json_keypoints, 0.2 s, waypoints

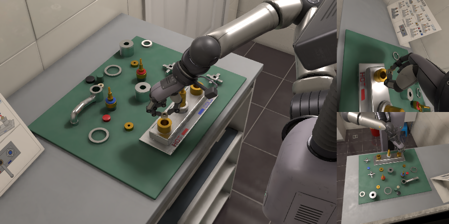R 416 -112 91, 0 0 -100, 84 54 0, 7, tips 15 25 91, 15 51 92, 5 38 55, -9 35 49. Camera 148 544 815, 26 -66 -71, -93 -37 1
{"arm": {"points": [416.0, -111.9, 211.4, 404.5, -119.3, 91.4, 427.3, -104.8, 91.4], "thumb": [14.6, 24.8, 90.7], "index": [15.2, 51.3, 91.7], "middle": [5.3, 37.6, 54.8], "ring": [-8.7, 34.9, 49.1]}}

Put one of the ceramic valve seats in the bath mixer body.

{"arm": {"points": [416.7, -113.7, 189.4, 408.2, -119.1, 69.4, 425.1, -108.4, 69.4], "thumb": [14.7, 29.0, 88.7], "index": [15.9, 47.4, 89.5], "middle": [5.3, 37.6, 54.4]}}
